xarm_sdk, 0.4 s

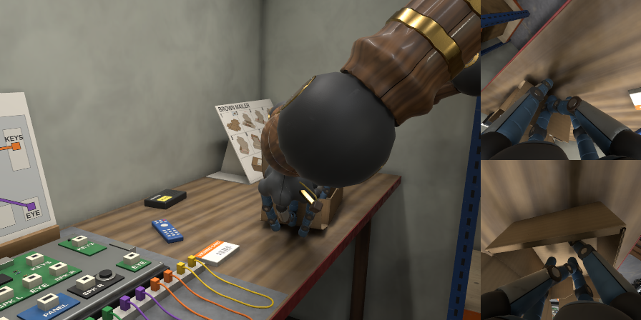R 822 -40 41, -4 28 -96, -90 41 16, 0, tips 0 29 160, 35 0 190, -1 37 190, -32 4 190. L 651 202 38, 27 -28 -92, -50 77 -38, 0, tips 0 -23 160, 32 -5 190, 0 -27 187, -32 -4 190. Base. Camera -34 815 401, 80 -55 -22, -57 -82 1
right.set_servo_cartesian([822.4, -40.2, 40.7, 170.8, 13.6, -117.0])
right.set_gripper_position(0)
right.move_thumb(0.0, 28.8, 159.6)
right.move_index(34.9, -0.4, 190.4)
right.move_middle(-1.0, 37.3, 190.4)
right.move_ring(-32.3, 3.6, 189.6)
left.set_servo_cartesian([650.6, 201.8, 37.7, -157.6, 3.8, -145.4])
left.set_gripper_position(0)
left.move_thumb(0.0, -22.7, 160.3)
left.move_index(31.6, -5.1, 189.8)
left.move_middle(-0.5, -26.7, 186.8)
left.move_ring(-31.8, -3.9, 189.5)
base.move(0.0, 0.0, 0.0)

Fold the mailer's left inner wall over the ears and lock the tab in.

right.set_servo_cartesian([818.2, -37.8, 26.2, 169.9, 15.0, -117.2])
right.move_thumb(0.0, 30.0, 158.5)
right.move_index(50.0, 6.2, 192.1)
right.move_middle(-1.0, 34.4, 189.8)
right.move_ring(-32.1, 3.6, 189.5)
left.set_servo_cartesian([660.7, 188.7, 55.1, -153.2, 0.0, -134.2])
left.move_thumb(0.0, -23.8, 159.2)
left.move_index(31.5, -5.1, 189.7)
left.move_middle(-1.4, -37.0, 189.2)
left.move_ring(-32.2, -3.5, 189.6)
base.move(-0.2, 0.2, 0.0)
